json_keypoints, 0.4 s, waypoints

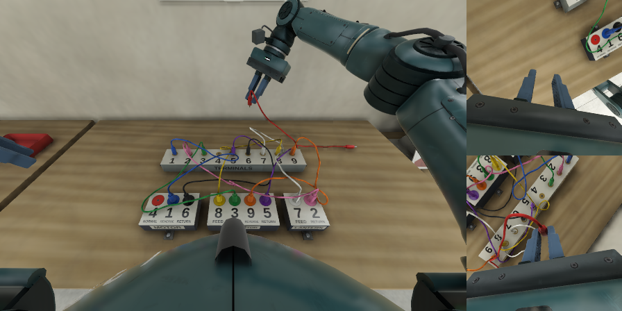R 576 -58 211, -24 43 -87, 65 73 18, 14. L 326 420 209, 25 -22 -94, -67 -74 0, 30. Base. Head 0 46. Camera 110 0 432, 70 0 -72, 0 -100 0
{"right": {"points": [604.9, -109.5, 316.0, 565.4, -70.6, 208.3, 587.3, -46.0, 214.4]}, "left": {"points": [296.0, 446.2, 322.4, 308.9, 401.6, 209.0, 342.1, 438.4, 209.1]}, "base": [0.0, 0.0, 0.000], "head": [0.000, 0.798]}

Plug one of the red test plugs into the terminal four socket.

{"right": {"points": [579.4, -37.2, 259.9, 521.9, 14.9, 167.9, 536.0, 29.0, 169.2]}, "left": {"points": [296.1, 445.6, 322.9, 309.0, 401.1, 209.4, 342.2, 437.9, 209.6]}, "base": [-0.2, 0.0, 0.000], "head": [0.002, 0.797]}
